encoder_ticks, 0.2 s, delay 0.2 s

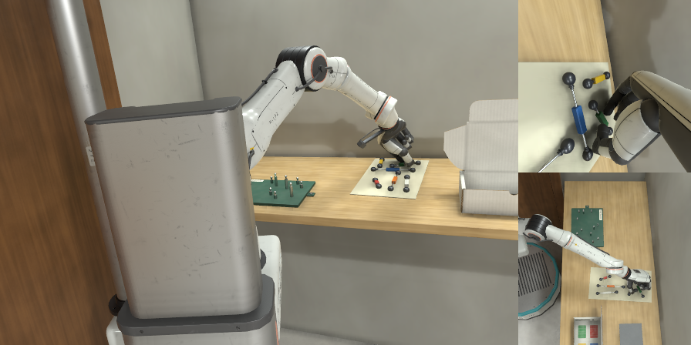R joints 39 53 66 -160 -18 113, 724 -546 8, 0 -57 -82, 99 11 -7, 9, tips 24 45 155, 25 88 156, 9 62 105, -14 57 94, -30 56 85. Torso joints 520. Camera -706 -171 496, 94 10 -31, 7 -99 -11
2491,2653,2798,231,1840,3331,9,24,45,155,25,88,156,9,62,105,-14,57,94,-30,56,85,520

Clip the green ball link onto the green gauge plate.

2490,2654,2798,231,1841,3332,1,24,51,155,26,82,157,9,62,105,-14,57,94,-30,56,85,520
